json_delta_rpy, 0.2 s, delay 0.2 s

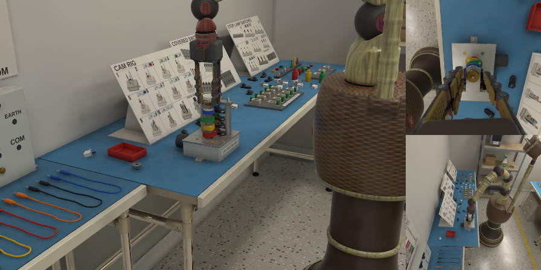R 490 258 191, -1 -1 -100, 100 -1 -1, 40. Base. Camera -111 1580 615, 40 -85 -35, -91 -42 -2

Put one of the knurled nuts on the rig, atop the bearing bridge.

{"arm": {"position": {"x": -6.4, "y": -38.0, "z": 11.7}, "rotation": {"roll": -0.2, "pitch": -0.1, "yaw": 4.0}}}
